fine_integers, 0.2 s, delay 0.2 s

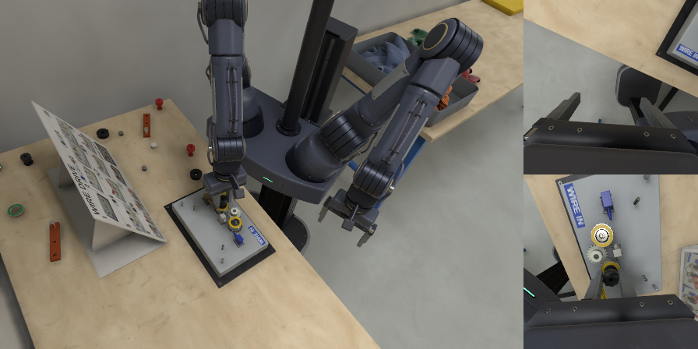R 337 5 937, 0 0 -100, 90 -44 0, 28. L 241 331 994, 0 0 -100, 0 -100 0, 110. Base. Camera 835 332 1791, -59 -26 -77, -56 82 15
33705,546,93725,-26641,-16647,-28,2760,24072,33057,99426,-31413,0,37,11000,0,0,0

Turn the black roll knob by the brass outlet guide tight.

33599,559,93667,-31303,-2766,28,1776,24068,33045,99424,-31414,0,26,11000,4,4,6
